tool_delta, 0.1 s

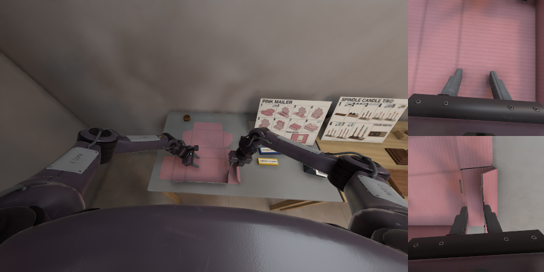R 176 741 303, -11 99 1, 99 11 -5, 30. L -42 806 345, 51 86 -3, -5 0 -100, 49. Base. Camera 824, 0 83 56, 100 0 0

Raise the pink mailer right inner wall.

R502476528501500500501 L493501507500499500500
